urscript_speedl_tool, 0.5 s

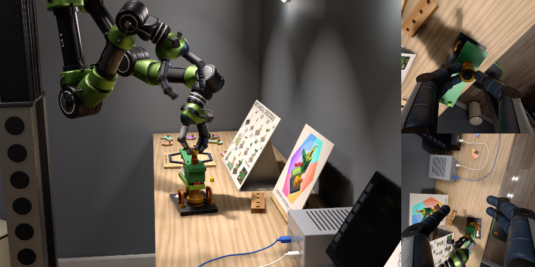R -38 206 1425, 35 91 -20, -90 27 -35, 65, tips 0 -42 145, 12 41 147, -12 41 146. L -28 444 1686, 0 100 0, -78 0 -63, 19, tips 0 19 144, 12 -18 146, -12 -17 146. Base. Camera 650, 0 23 97, 100 1 0

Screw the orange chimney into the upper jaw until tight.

speedl(in_tool([0.000, 0.000, 0.000, 0.00, 0.00, 0.00]), a=5) # right
rq_move(122) # right
set_thumb([0.000, 0.000, 0.000]) # right
set_index([0.000, 0.000, 0.000]) # right
set_middle([0.000, 0.000, 0.000]) # right
speedl(in_tool([0.000, 0.000, -0.002, 0.00, 0.00, 0.30]), a=5) # left
rq_move(247) # left
set_thumb([0.000, 0.000, 0.000]) # left
set_index([0.000, 0.003, 0.000]) # left
set_middle([0.000, 0.000, 0.000]) # left
set_base([0.000, 0.000, 0.000])
